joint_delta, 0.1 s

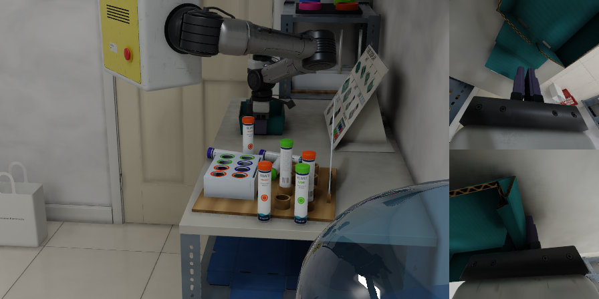R joints 80 7 -115 95 78 -66 128, 416 40 880, -2 -2 -100, -58 -81 3, 11. L joints 62 41 -70 91 69 -91 -53, 559 242 966, 0 0 -100, -99 15 0, 5. Torso joints 416. Base. Camera -742 -1607 1528, 49 80 -34, 85 -53 0

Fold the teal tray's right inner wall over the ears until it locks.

R500499499500497500500497 L495500511476495500565495 B500500500
